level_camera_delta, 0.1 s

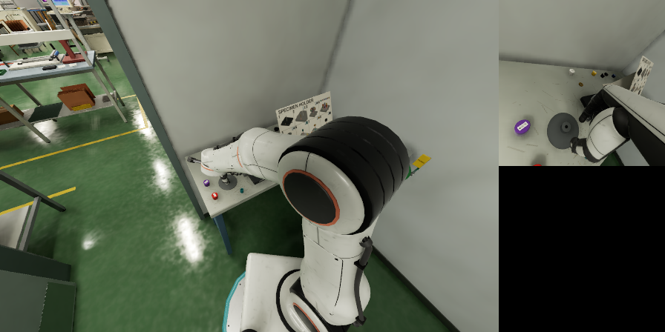R -95 650 504, -5 100 2, 36 0 93, 22, tips 21 36 177, 22 97 178, 9 62 105, -14 57 93, -30 56 84. Base. Head 6 48. Camera 722, 0 75 66, 100 0 0

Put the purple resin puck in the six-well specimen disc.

R451501498500483503499t500500500i500500500m500500500r500500500l500500500 B500500500
